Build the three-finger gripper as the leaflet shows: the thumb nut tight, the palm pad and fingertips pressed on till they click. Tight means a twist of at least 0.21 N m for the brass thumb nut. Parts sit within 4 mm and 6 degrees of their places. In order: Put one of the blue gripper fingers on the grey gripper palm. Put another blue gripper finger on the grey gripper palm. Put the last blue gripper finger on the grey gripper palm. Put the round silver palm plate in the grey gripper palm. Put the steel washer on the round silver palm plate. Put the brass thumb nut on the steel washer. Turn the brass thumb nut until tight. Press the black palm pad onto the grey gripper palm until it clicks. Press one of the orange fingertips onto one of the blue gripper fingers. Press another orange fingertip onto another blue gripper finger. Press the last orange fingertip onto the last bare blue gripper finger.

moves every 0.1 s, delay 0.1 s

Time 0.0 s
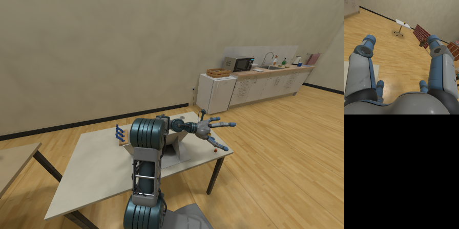C533 R568603371596525507497537407160t500407658i593500658m500593658r407500658e481557317 E467533

hold
B500500499
B500500495
B500500489
B500500483
B500500478
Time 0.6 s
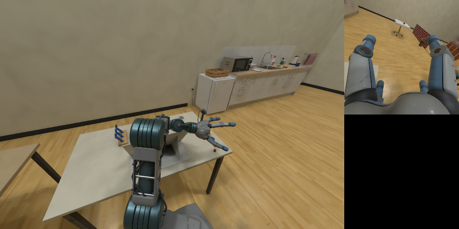C533 R568603371596525507497537407160t500407658i593500658m500593658r407500658e481557318 E467533

R501500500 B500500473
B500500468
B500500464
B500500459
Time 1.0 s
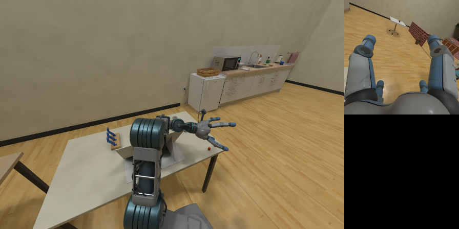C533 R568603371596525507497537407160t500407658i593500658m500593658r407500658e482557318 E467533

B500500454
B500500450
B500500446
B500500442
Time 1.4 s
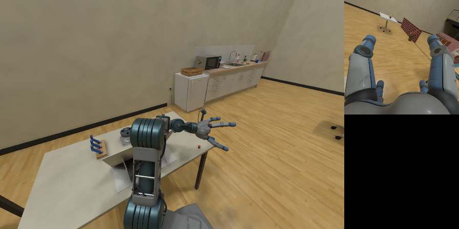C533 R568603371596525507497537407160t500407658i593500658m500593658r407500658e482557318 E467533

B500500438
R501500500 B500500435
B500500432
B500500428
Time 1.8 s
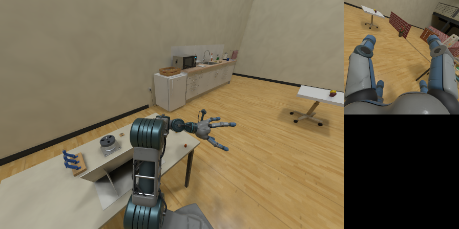C533 R568603371596525507497537407160t500407658i593500658m500593658r407500658e483557319 E467533

B500500425
B500500423
B500500421
R500500499 B500500419
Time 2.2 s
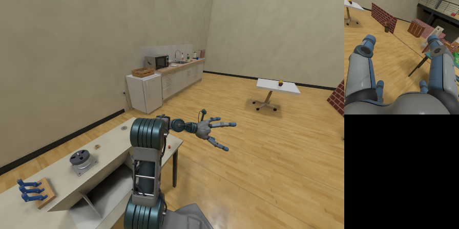C533 R568603371596525507497537407160t500407658i593500658m500593658r407500658e483557319 E467533

B500500417
B500500416
B500500415
B500500414
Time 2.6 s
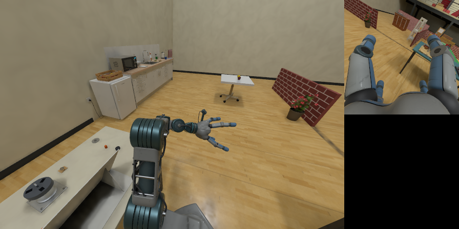C533 R568604370596525507497537407160t500407658i593500658m500593658r407500658e483557319 E467533

B500500413
B500500414
B500500415
B500500415
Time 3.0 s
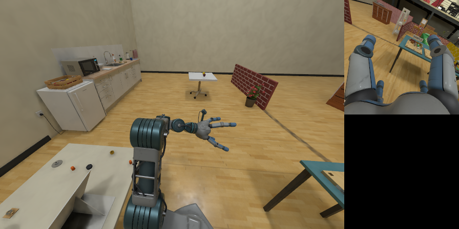C533 R568604370596525507497537407160t500407658i593500658m500593658r407500658e483557318 E467533

B500500416
B500500418
B500500420
B500500421
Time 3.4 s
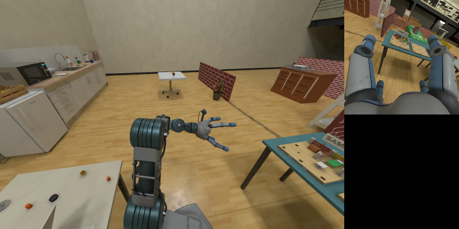C533 R568603370596525507497537407160t500407658i593500658m500593658r407500658e483557318 E467533

B500500423
B500500426
B500500430
B500500433
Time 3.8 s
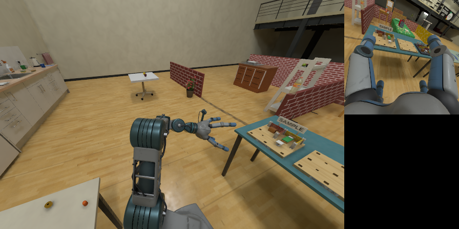C533 R568604370596525507497537407160t500407658i593500658m500593658r407500658e483557318 E467533

B500500437
B500500440
B500500444
B500500448
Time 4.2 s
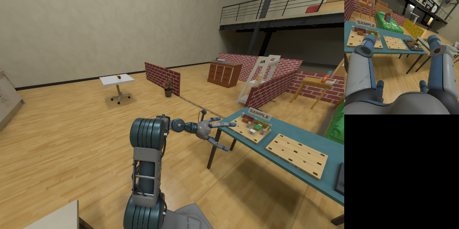C533 R568603370596525507497537407160t500407658i593500658m500593658r407500658e482557318 E467533

B500500453
B500500457
B500500462
R499500501 B500500467
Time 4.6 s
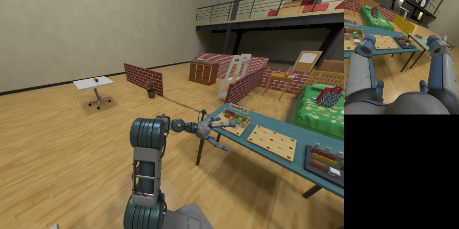C533 R568603370596525507497537407160t500407658i593500658m500593658r407500658e482557318 E467533

B500500472
B500500476
B500500481
B500500487
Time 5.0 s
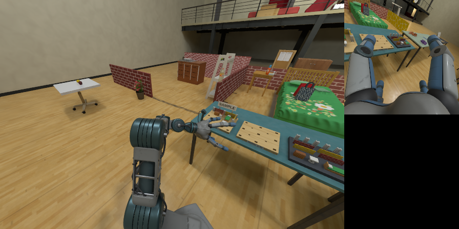C533 R568604371596525507497537407160t500407658i593500658m500593658r407500658e481557318 E467533

B500500493
hold
B502500502
B506500505
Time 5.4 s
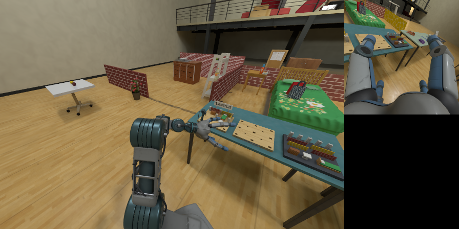C533 R568604371596525507497537407160t500407658i593500658m500593658r407500658e481557318 E467533

B510500509
R499500501 B514500513
B517500516
B521500519
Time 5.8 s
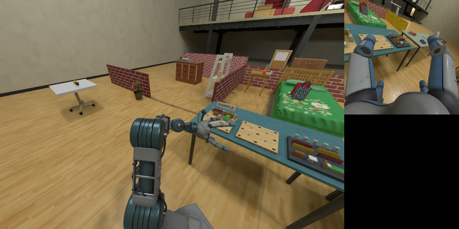C533 R568603371596525507497537407160t500407658i593500658m500593658r407500658e480557318 E467533

B525501522
R499500500 B528501525
B532501526
B536501529
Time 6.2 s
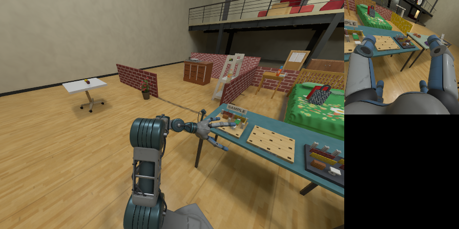C533 R568603371596525507497537407160t500407658i593500658m500593658r407500658e479557319 E467533

B539501533
B542501536
B545502538
B548502541
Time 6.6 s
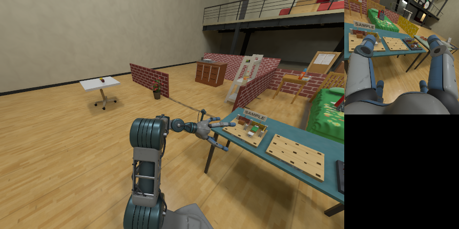C533 R568603371596525507497537407160t500407658i593500658m500593658r407500658e478557319 E467533

B551502542
B554502545
B556503548
B559503550
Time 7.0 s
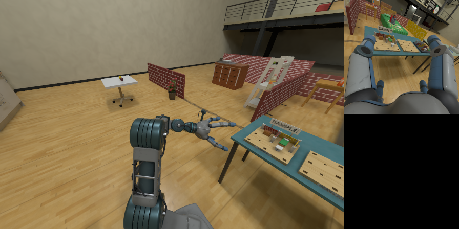C533 R568604371596525507497537407160t500407658i593500658m500593658r407500658e478557319 E467533

R499500500 B561503551
B563503552
B566504555
B568504557
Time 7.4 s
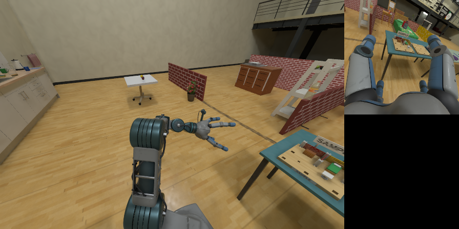C533 R567604371596525507497537407160t500407658i593500658m500593658r407500658e477557320 E467533

B569504557
B570504557
B571504560
B572504561
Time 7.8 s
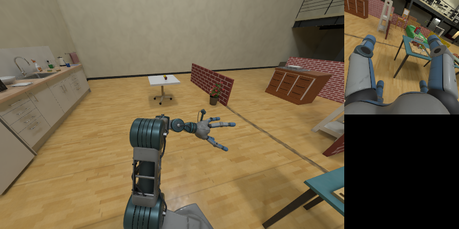C533 R567604371596525507497537407160t500407658i593500658m500593658r407500658e477557320 E467533

B573505561
B574505562
B575505562
B575505561
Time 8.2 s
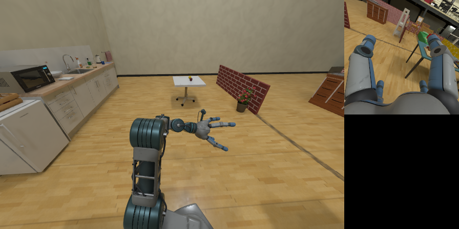C533 R567604371596525507497537407160t500407658i593500658m500593658r407500658e477557320 E467533

B574505562
B574505561
B574505561
B574505561
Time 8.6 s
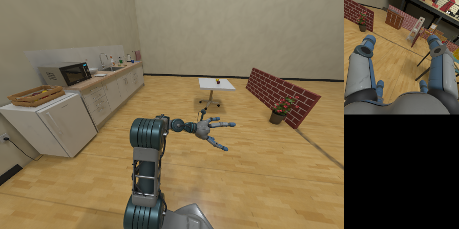C533 R567604371596525507497537407160t500407658i593500658m500593658r407500658e477557320 E467533

B573505560
B572504559
B571504557
B570504557
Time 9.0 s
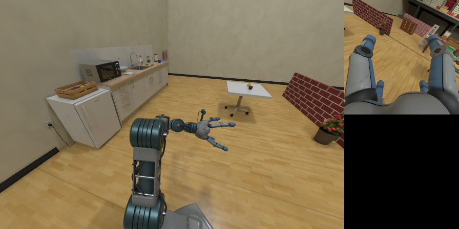C533 R567604371596525507497537407160t500407658i593500658m500593658r407500658e477557319 E467533

B568504556
B566504554
B564504552
B562503550
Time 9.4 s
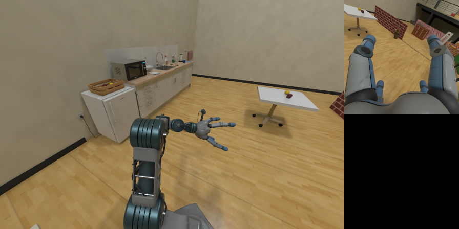C533 R567604371596525507497537407160t500407658i593500658m500593658r407500658e478557319 E467533

B560503548
B558503547
B556503544
B553502541
